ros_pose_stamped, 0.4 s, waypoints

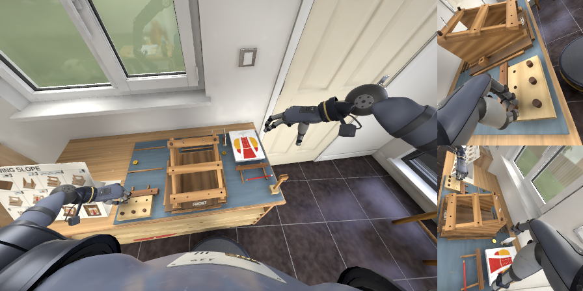R 494 -182 1171, 5 13 -99, 37 92 14, 96, tips 15 -12 123, 24 106 124, 7 107 125, -10 40 66, -22 39 60. L 293 485 840, 0 0 -100, -56 83 0, 7, tips 15 -33 124, 24 -53 126, 6 -56 125, -9 -40 64, -21 -39 58. Base. Head 6 52. Camera 125 8 1559, 61 6 -79, 11 -99 0
right_pose: {position: {x: 0.4944, y: -0.1816, z: 1.1713}, orientation: {x: 0.192, y: 0.979, z: 0.067, w: 0.013}}
right_gripper: {position: 0.0960}
right_thumb: {thumb_x: 0.0155, thumb_y: -0.0125, thumb_z: 0.1230}
right_index: {index_x: 0.0236, index_y: 0.1059, index_z: 0.1242}
right_middle: {middle_x: 0.0067, middle_y: 0.1065, middle_z: 0.1251}
right_ring: {ring_x: -0.0099, ring_y: 0.0404, ring_z: 0.0664}
right_little: {little_x: -0.0215, little_y: 0.0387, little_z: 0.0595}
left_pose: {position: {x: 0.2929, y: 0.4847, z: 0.8400}, orientation: {x: 0.290, y: -0.957, z: -0.001, w: 0.001}}
left_gripper: {position: 0.0067}
left_thumb: {thumb_x: 0.0148, thumb_y: -0.0330, thumb_z: 0.1240}
left_index: {index_x: 0.0239, index_y: -0.0534, index_z: 0.1258}
left_middle: {middle_x: 0.0060, middle_y: -0.0559, middle_z: 0.1249}
left_ring: {ring_x: -0.0095, ring_y: -0.0398, ring_z: 0.0643}
left_little: {little_x: -0.0211, little_y: -0.0389, little_z: 0.0578}
base: {forward: 0.0000, left: 0.0000, turn_left: 0.000}
head: {pan: 0.105, tilt: 0.909}

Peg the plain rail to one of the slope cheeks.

right_thumb: {thumb_x: 0.0155, thumb_y: -0.0125, thumb_z: 0.1231}
right_index: {index_x: 0.0237, index_y: 0.1059, index_z: 0.1244}
right_middle: {middle_x: 0.0068, middle_y: 0.1066, middle_z: 0.1251}
right_ring: {ring_x: -0.0100, ring_y: 0.0406, ring_z: 0.0663}
right_little: {little_x: -0.0214, little_y: 0.0387, little_z: 0.0595}
left_pose: {position: {x: 0.3032, y: 0.4631, z: 0.8823}, orientation: {x: 0.309, y: -0.951, z: -0.005, w: -0.003}}
left_gripper: {position: 0.0000}
left_thumb: {thumb_x: 0.0158, thumb_y: -0.0437, thumb_z: 0.1206}
left_index: {index_x: 0.0220, index_y: -0.0468, index_z: 0.1234}
left_middle: {middle_x: 0.0057, middle_y: -0.0517, middle_z: 0.1229}
left_ring: {ring_x: -0.0094, ring_y: -0.0398, ring_z: 0.0600}
left_little: {little_x: -0.0203, little_y: -0.0396, little_z: 0.0540}
